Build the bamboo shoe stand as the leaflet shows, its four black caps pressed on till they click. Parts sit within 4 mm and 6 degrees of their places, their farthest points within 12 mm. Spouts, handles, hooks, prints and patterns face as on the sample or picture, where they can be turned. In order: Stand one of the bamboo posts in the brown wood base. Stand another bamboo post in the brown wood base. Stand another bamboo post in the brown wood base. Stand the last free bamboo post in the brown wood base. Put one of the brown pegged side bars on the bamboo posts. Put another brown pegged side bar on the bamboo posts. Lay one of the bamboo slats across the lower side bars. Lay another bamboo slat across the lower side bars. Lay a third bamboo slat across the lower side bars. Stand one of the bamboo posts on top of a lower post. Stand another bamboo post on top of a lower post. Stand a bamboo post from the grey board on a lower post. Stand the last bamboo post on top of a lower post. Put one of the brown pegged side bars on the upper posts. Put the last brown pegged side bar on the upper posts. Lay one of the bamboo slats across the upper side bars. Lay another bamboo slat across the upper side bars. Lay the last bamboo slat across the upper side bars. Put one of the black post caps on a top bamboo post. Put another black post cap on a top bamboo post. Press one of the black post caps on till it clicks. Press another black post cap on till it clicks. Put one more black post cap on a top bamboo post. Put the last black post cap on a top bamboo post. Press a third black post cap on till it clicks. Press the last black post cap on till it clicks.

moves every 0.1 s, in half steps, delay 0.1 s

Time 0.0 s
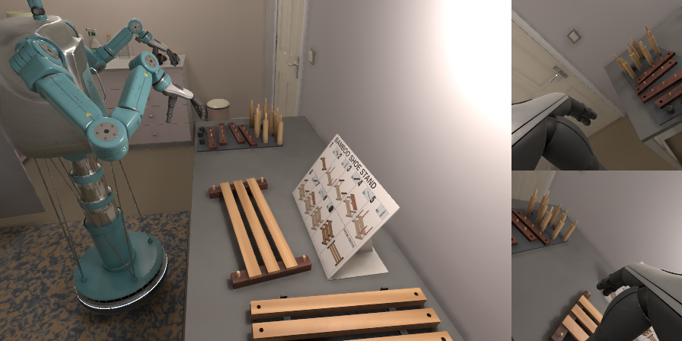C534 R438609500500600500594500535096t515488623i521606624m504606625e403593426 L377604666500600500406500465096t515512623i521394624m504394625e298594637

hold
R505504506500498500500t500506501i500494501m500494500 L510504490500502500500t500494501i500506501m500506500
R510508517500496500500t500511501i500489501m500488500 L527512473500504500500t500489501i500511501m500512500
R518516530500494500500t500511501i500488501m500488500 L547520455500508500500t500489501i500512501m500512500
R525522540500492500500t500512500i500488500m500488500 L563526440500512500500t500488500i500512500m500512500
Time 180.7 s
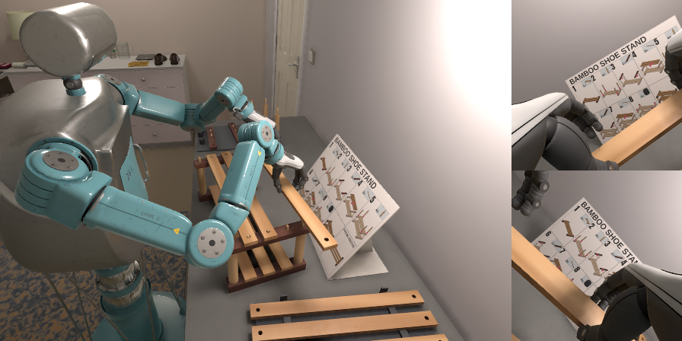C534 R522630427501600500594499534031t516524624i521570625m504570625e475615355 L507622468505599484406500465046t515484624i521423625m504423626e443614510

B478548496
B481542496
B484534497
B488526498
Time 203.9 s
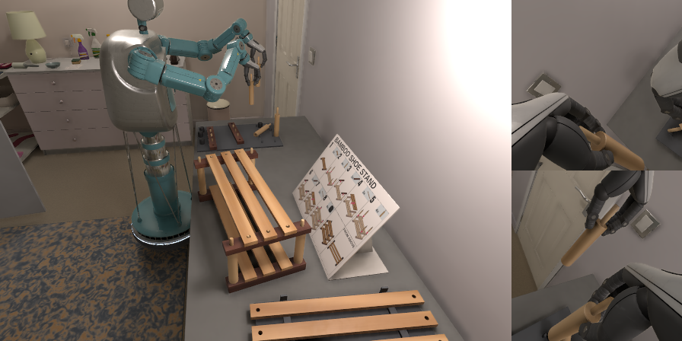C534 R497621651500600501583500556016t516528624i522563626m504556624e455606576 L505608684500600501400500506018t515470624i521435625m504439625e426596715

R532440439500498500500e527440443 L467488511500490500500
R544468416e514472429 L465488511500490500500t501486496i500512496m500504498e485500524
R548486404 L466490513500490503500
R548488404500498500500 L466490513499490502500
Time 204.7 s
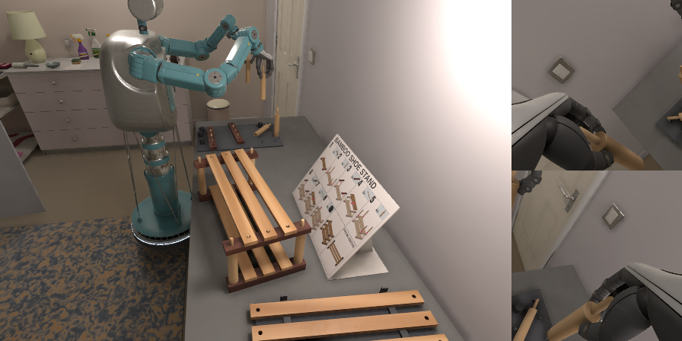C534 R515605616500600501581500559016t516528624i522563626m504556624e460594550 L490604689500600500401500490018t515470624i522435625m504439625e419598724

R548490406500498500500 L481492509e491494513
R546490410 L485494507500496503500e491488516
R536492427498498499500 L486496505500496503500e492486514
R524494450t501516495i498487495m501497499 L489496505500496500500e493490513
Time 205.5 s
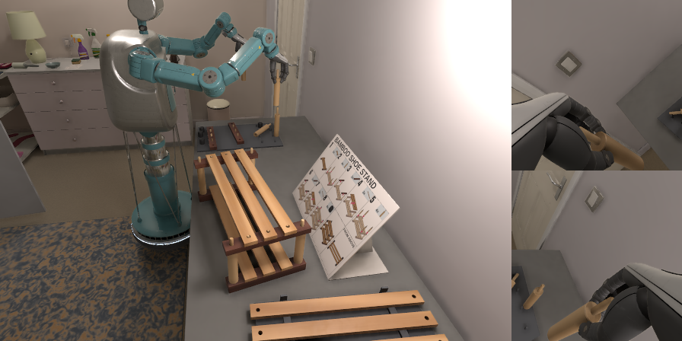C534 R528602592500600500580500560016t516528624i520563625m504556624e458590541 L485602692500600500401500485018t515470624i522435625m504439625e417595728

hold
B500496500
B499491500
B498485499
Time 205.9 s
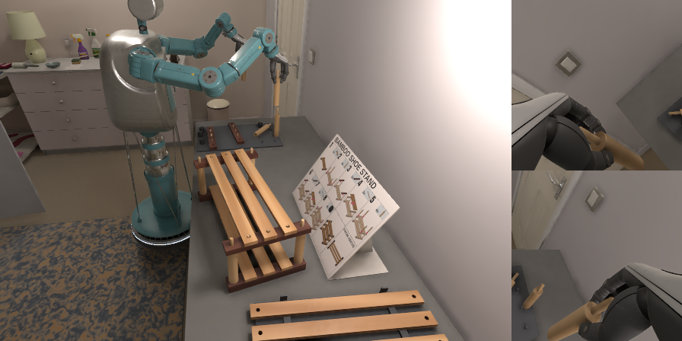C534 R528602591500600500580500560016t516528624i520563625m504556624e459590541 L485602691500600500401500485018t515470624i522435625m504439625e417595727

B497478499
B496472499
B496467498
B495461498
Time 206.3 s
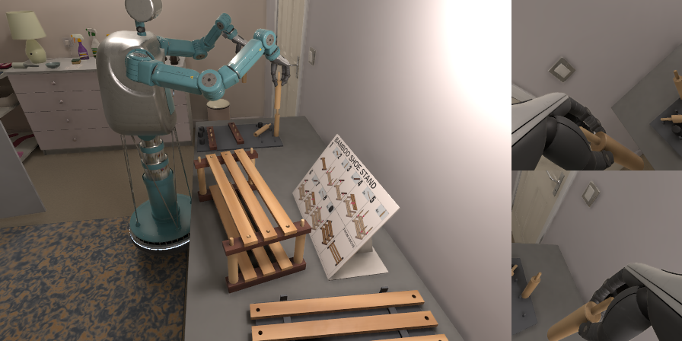C534 R528602580500600500580500560016t516528624i520563625m504556624e459590532 L486602680500600500401500485018t515470624i522435625m504439625e417595718

Lt502485495m500503499 B494456498
B494451498
B493447497
B493443497
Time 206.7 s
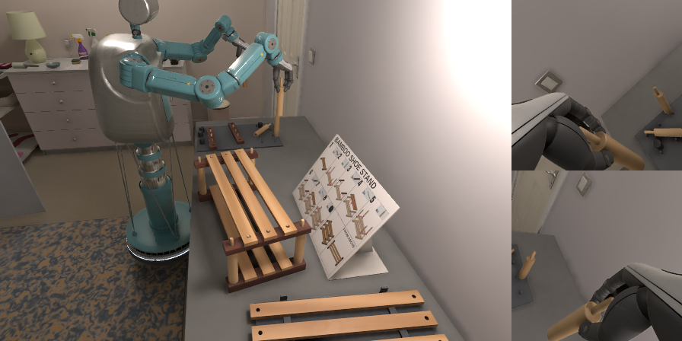C534 R530602558500600500580500560016t516528624i520563625m504556624e460590512 L488602658500600500401500486018t515470624i522435625m504439625e420595698

B492440497
B492437497
B492434497
B491432497
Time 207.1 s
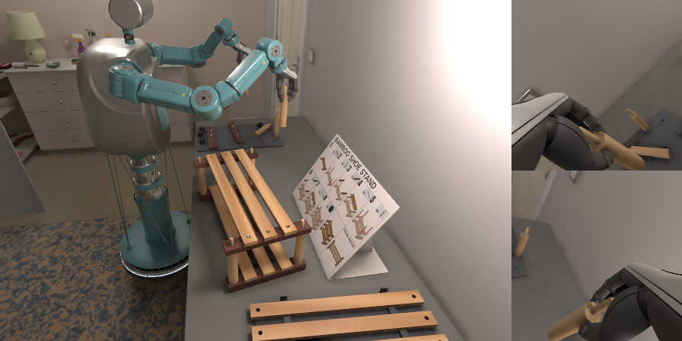C534 R531602529500600500581500559016t516528624i520563625m504556624e461590484 L490602629500600500401500487018t515470624i522435625m503439625e422595671

B491430497
B491429497
B491429497
Rt500516495i500487496m500497499 L500500500 B491430497
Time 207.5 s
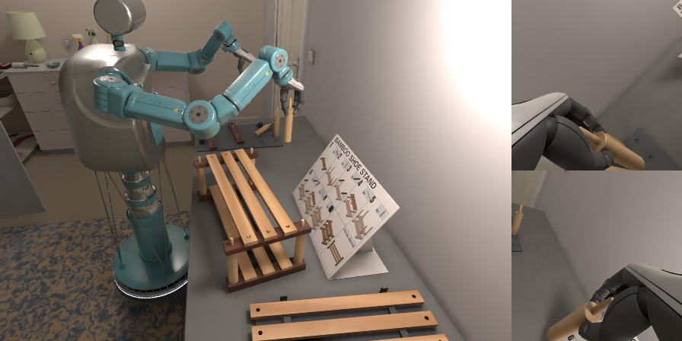C534 R533602495500600500581500558016t516528624i520563625m504556624e462590451 L493602597500600500401500488018t515470624i522435625m503439625e425595639

B491431496
B491432496
B491433497
B492436497
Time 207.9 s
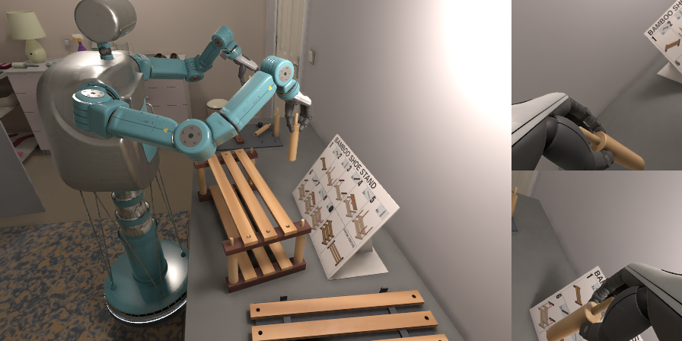C534 R533602463500600500582500557016t515529624i521563625m504556625e462590419 L495602564500600500401500489018t515470624i522435625m503439625e428595607

B492439497
Lt503485496m501503499 B493442498
B493446498
B494451497
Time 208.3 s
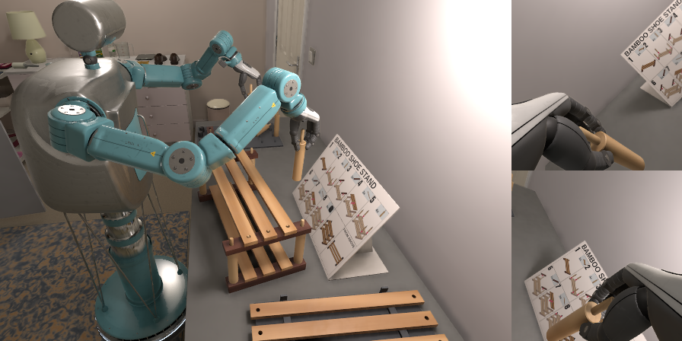C534 R534602434500600500583500556016t515529624i521563625m504556625e463590390 L496602536500600500401500489018t515470624i522435625m504439625e430595579

B494455498
B495460498
B496466498
B496472499
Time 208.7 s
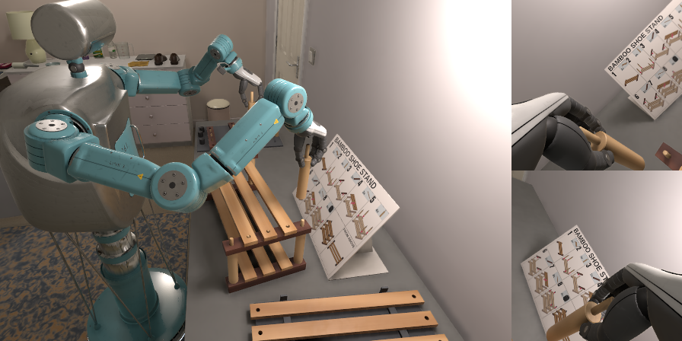C534 R534602413500600500583500556016t515529624i521563625m504556625e463590369 L497602515500600500400500490018t516470624i522435625m504439625e431595558

B497477499
B498483499
B499489500
hold
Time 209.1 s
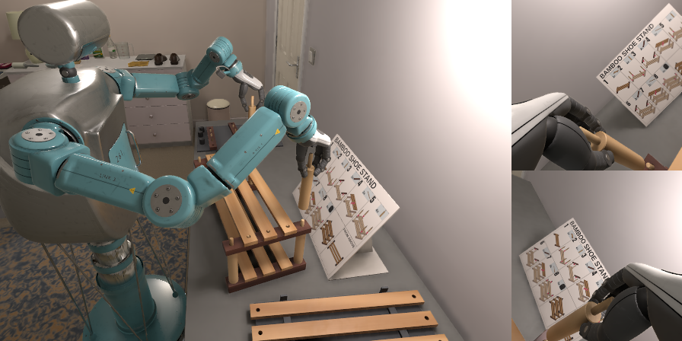C534 R534602403500600500583500556016t515529624i521563625m504556625e462590358 L498602505500600500400500490018t516470624i522435625m504439625e431595547

hold
Rt502515496
hold
hold
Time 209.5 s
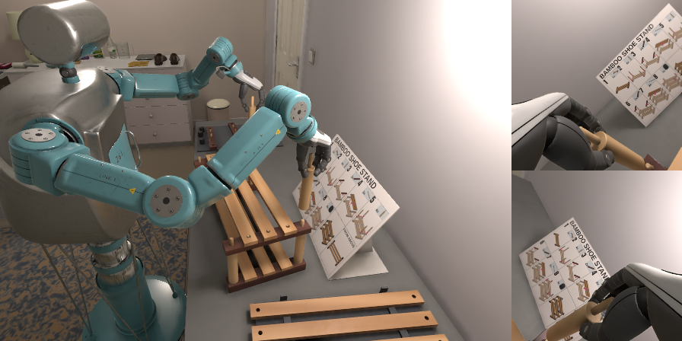C534 R535602404500600500583500556016t515528624i521563625m504556625e463590357 L498602506500600500400500490018t516470624i522435625m504439625e431595546

hold
hold
R498514496 L498514499
R496530492501500498500 L498530496498502499500
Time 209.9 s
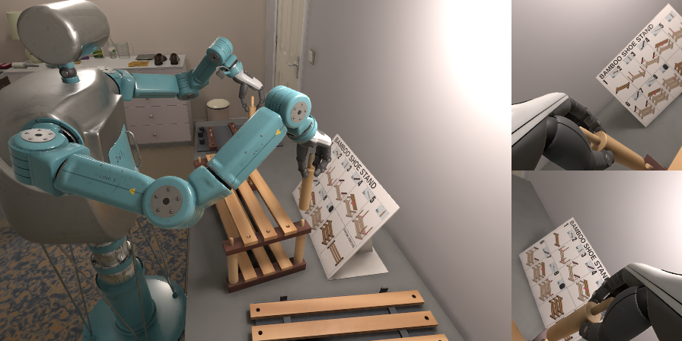C534 R535602403500600500583500556016t515528624i521563625m504556625e463590357 L498602505500600500400500490018t516470624i522435625m504439625e431595546

R497536490 L496534495
R497528493502500497500 L498528496500500497500
R498516496501500498500 L498518499
hold
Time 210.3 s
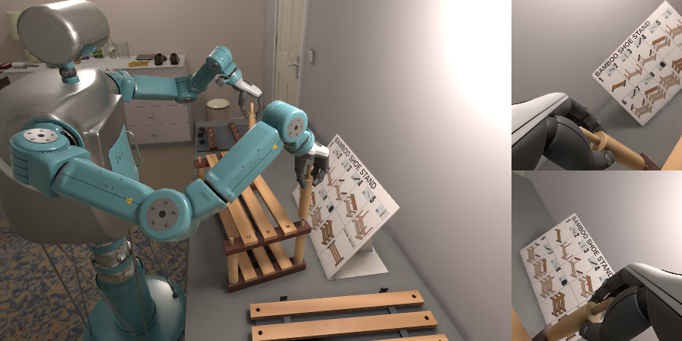C534 R534609402501600501583498556016t515528624i521563625m504556625e461595354 L497609505501600500400501491018t516470624i522435625m504439625e429599547

hold
hold
R500504500 L500504500
R502510501 L501508498
R502512501 L501510498
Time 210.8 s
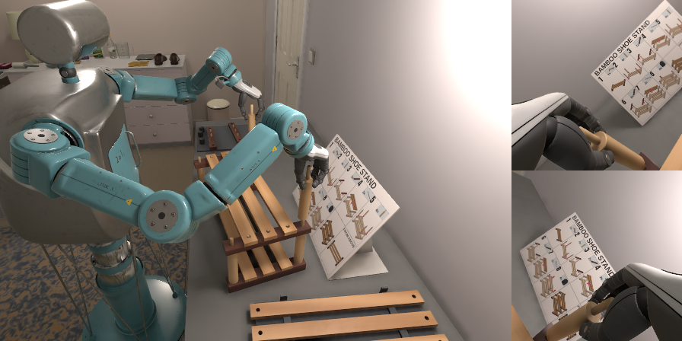C534 R534610402501600501583498556016t515528624i521563625m504556625e460595354 L497610505501600499400501491018t516470624i522435625m504439625e429600547

R500510500 L500508500
R498510499 L500508500
R500510500 L500510500
R500508500 L500510500
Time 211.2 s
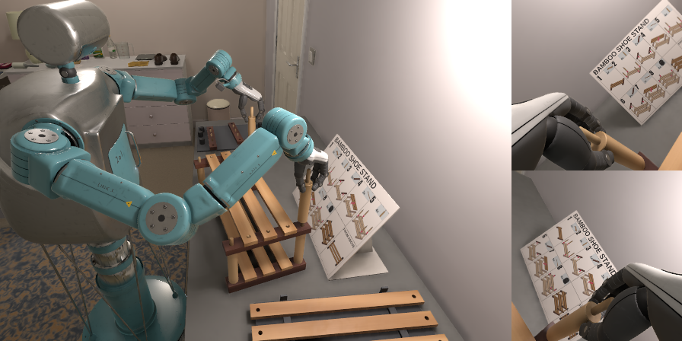C534 R534612402501600501583498556016t515528624i521563625m504556625e460597354 L497612504501600499400501491018t516470624i522435625m504439625e428601547

R500508500 L500510500
R500510500 L500508500
R500512500t503516496 L500510500
hold
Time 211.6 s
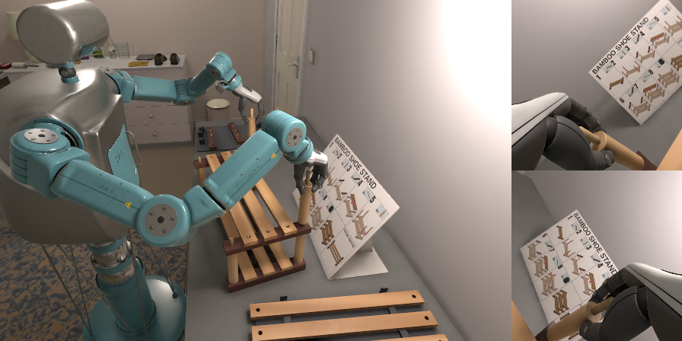C534 R534613402502600501583498556016t515528624i521563625m504556625e460598353 L497613504502600499400502491018t516470624i522435625m504439625e428602547

hold
L500506500
hold
Rt502512497i499490497m500498500 Lt502489497i499509497m500502500
Rt501504499i500497499m500499500 L500504500t501496499i500503499m500501500
R500502500500500500500t500499500i500501500m500501500 L500502500t500501500i500499500m500499500
Rt500499500i500501500 L500500500t500501500i500499500m500499500
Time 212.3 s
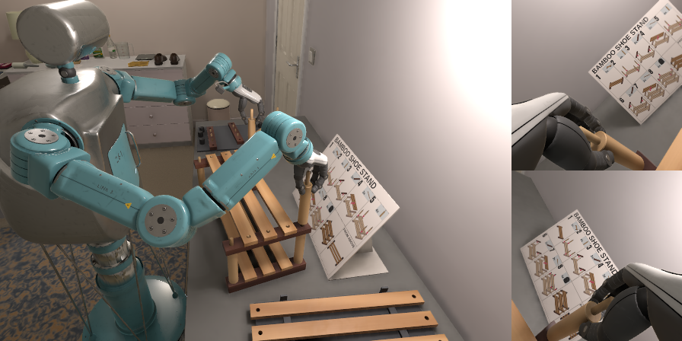C534 R534614402502600501583498556017t516528624i521564625m504556625e459598353 L497614504502600499400501491019t516471624i522435625m504439625e427603547

R500500500t500498500i500502500m500502500 Lt500502500i500498500m500498500
Rt500498500i500502500m500503500 L500498500t500502500i500498500m500497500
R500496500t500495500i500506500m500508500 L500496500t500506500i500494500m500492500
R502486501499500502500t500494500i500507500m500513500 L502486501m500492500
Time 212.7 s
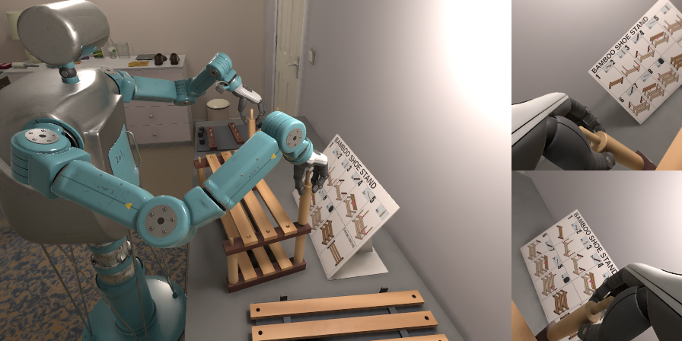C534 R534614402502600501583498556022t515525624i522566626m504559625e459598353 L497614504501600499400501491024t516473624i522432625m504436625e428603547

R500474503t500496500i500505500 L501474498i499497500m500493500
R495472506499500502500t500499500 L501472496500500503500
R493480507499500502500m500503500 L502478494
R495488504 L502486494
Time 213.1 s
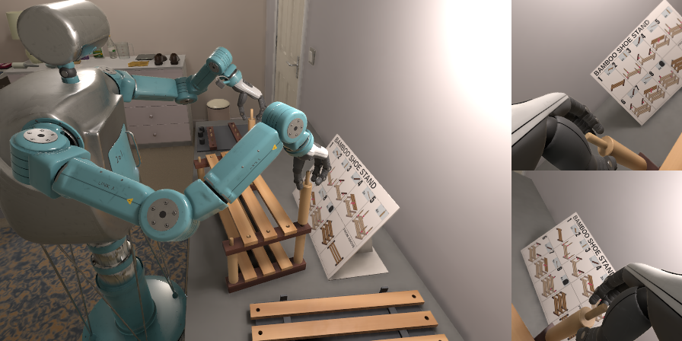C534 R533609403500600500583499556036t515521624i522572626m504571625e461595354 L497609504500600500400500491035t516478624i521428625m504428625e429600546

hold
hold
hold
R502504501499500502500t500505500i500494500m500496500 L500510503t500495500i500504500m500505500
R502506501 L500516503
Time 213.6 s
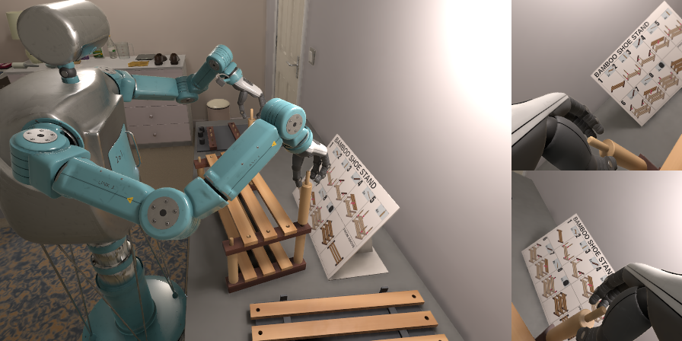C534 R533608403500600500583500556036t515521624i522572626m504572625e461595355 L497608503500600500400500491035t516478624i521428625m504428625e431599545

Rt500505500i500494500m500496500 L500514503i500504500m500505500
R500502500t500504500i500494500m500495500 Lt499496500i500504500m500505500
Rt500504500i500494500 Li500504500m500505500
Rt500504500i500494500m500495500 Lt500497500i500504500m500505500
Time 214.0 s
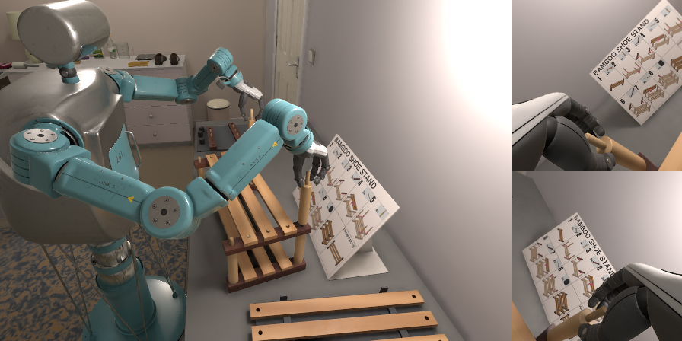C534 R533609403499600500583501556024t516527624i522565626m504567625e461595355 L498610504500600500400500491025t515473624i521433625m504434625e430600546

Rt500504500i500494499m500495500 Lt500501500i500502500m500505500
Rt499504500i500494499m500495500 Li500499500m500505500
Rt499504500i500499500m500495500 Lt500497499i500501499m500500499
Rt500505500m500495500 Lt501490498i500504499m500500499
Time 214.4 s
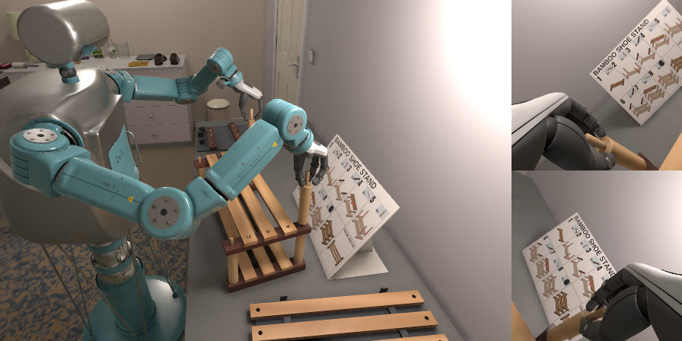C534 R533609403500600500583500556014t515531624i522558625m504561625e461595355 L498610504500600500400500491021t515473624i521435625m504439626e430600546

R500506500t500505500m500495500 L500504500t501489498i500505499
R501512498t500502499i499498499m500499499 L500508500t500494499i500503500
R500516497t500506498i499495499m501498499 L499512502t500496499i500504499m500502499
R501518498t501510497i499492498m501497498 L500516503
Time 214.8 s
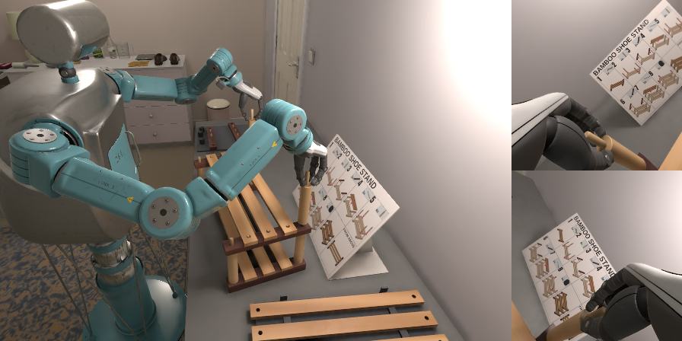C534 R533609403500600500583500556010t515534625i521558625m504559626e461595355 L497610504500600500400500491018t515470624i521435625m504438625e429600546

R501520498t501511496m501496498 L500518503502500501500
R501522498t501512497i500493498m500495498 L500518503t500494499i500505499m500501500
R501520498t501512496 L499518502t501493499
R501520498i499492497 L500518500t501492498i499506499m500502500
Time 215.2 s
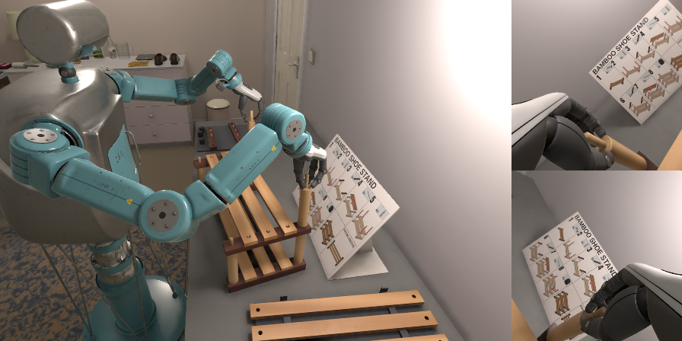C534 R533611403500600500583500556009t515534624i521556625m504559626e460596355 L497612504501600500400501491019t515471624i521435625m504439625e429601547

R501522498 L502520501t501491498
R501522496 L502520501t501490497i499507498m500503499
R501524496 L502518501
R500528497 L502522501
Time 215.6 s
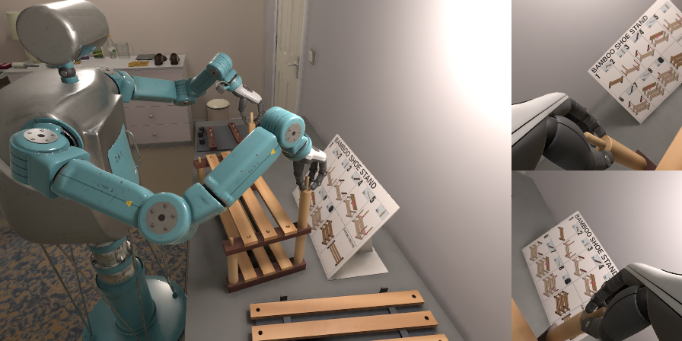C534 R533612403501600501583499556008t515534624i521556625m504558626e460597354 L497614504501600500400501491018t515470624i521435625m504439625e428603547

R500534497 L502522501
R501538496 L500516500
R501542496 L501502498
R501544496496500505500 L504488498i500509497
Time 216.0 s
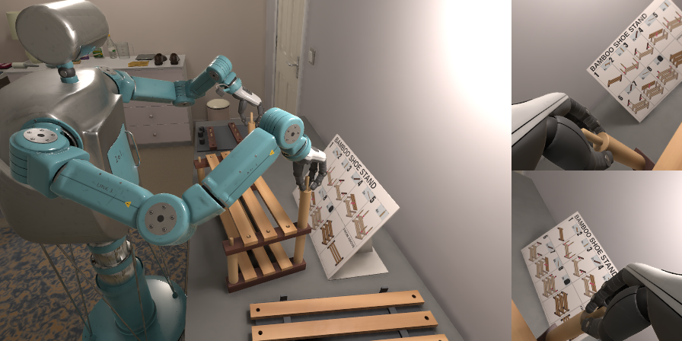C534 R533612403502600501583498556008t515534624i521556625m504558626e460598354 L497616505501600500400501491018t515470624i521434625m504439625e427604547

R500534497 L504478498
R498520496 L504474498
R498510496 L504482498
R498500499 Lt501495499i500503500
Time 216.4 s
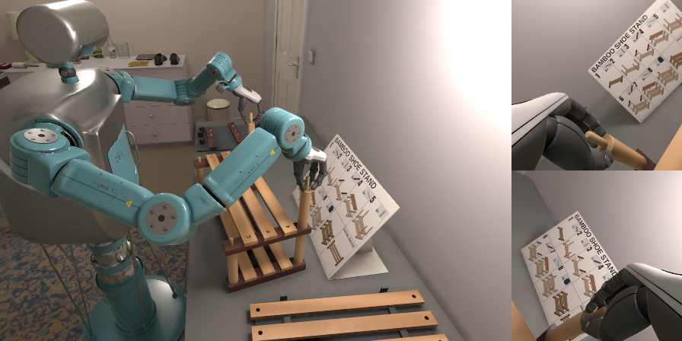C534 R533612403501600501583499556008t515534624i521557625m504559626e460597354 L497613504500600500400500491012t515467623i521438624m504441624e428602547

R498498499 L501498498t501497500i500501501m500501500
Lt501496500i500502500
Li500504499m500502500
Lt500495499i500505499m500503500
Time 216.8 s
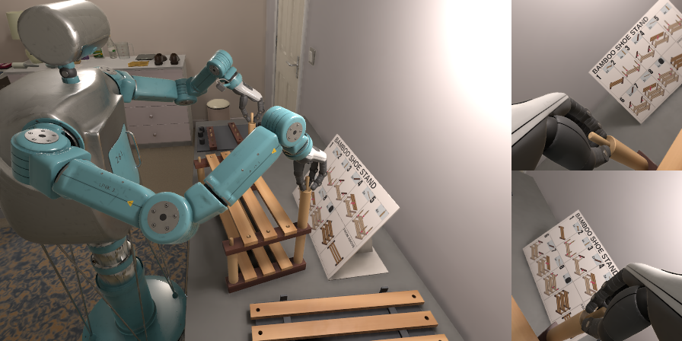C534 R533612403500600500583500556008t515535624i521557625m504559626e460597354 L497612504500600500400500491006t516462623i521441624m504442624e429601546

R500500500t502514496i500490497m501494498 L500502500t501493498i499507498m500504499
R502502501t502520492i499486494m501492496 L499504502t501491497i499508498
R502506501t502521492 L498508506t501489496i499509497m501504499
R502508501t501515495i499490496m500494497 L497510508t501488496i500510497
